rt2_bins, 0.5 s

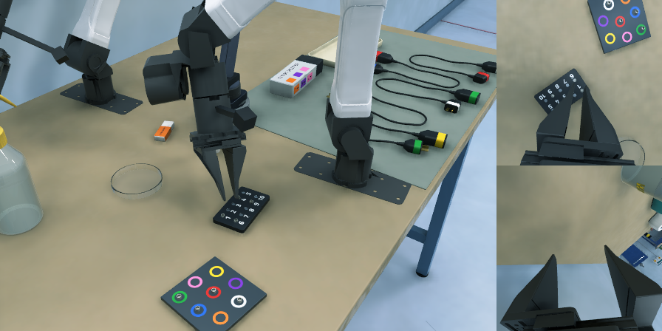R 309 -297 112, 64 2 -77, 53 72 45, 75. L 266 174 59, 30 32 -90, 72 -69 0, 16. Camera 744 481 517, -70 -40 -58, -50 87 0

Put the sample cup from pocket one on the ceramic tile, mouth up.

0 128 128 128 128 128 128 0 130 118 108 117 144 119 201
